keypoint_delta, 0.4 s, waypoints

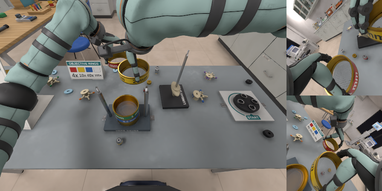R -32 231 294, 0 100 1, -25 -1 97, 81, tips 12 -17 100, 18 94 102, 4 93 104. L -115 281 436, 0 100 0, -71 0 -71, 81, tips 12 16 100, 19 -95 101, 4 -93 104. Base. Head 0 36. Camera 476, 0 79 62, 100 0 0

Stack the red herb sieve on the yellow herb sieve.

R462548444499500498499501498t499511503i499489503m500491502 L500499500t499488503i499511504m501509501
